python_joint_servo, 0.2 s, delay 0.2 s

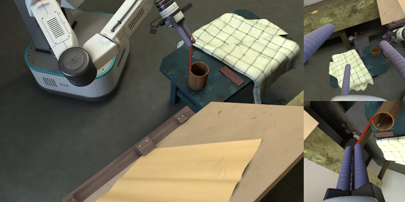R joints 69 51 115 123 -13 130 122, 645 -247 631, 65 -33 -68, -63 25 -73, 9. L joints 139 61 59 124 80 23 27, 624 82 858, 67 -68 -31, -71 -70 2, 116. Torso joints 327. Camera 723 -1061 1463, -15 53 -83, 97 25 -2
right.servo_j([1.208, 0.884, 2.007, 2.149, -0.220, 2.276, 2.136])
right.gripper.move(0.009)
left.servo_j([2.428, 1.072, 1.023, 2.158, 1.392, 0.399, 0.463])
left.gripper.move(0.116)
torso.move(0.327)

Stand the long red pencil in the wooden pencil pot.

right.servo_j([1.143, 0.828, 2.033, 2.145, -0.287, 2.240, 2.243])
right.gripper.move(0.000)
left.servo_j([2.430, 1.072, 1.025, 2.156, 1.401, 0.401, 0.456])
torso.move(0.325)
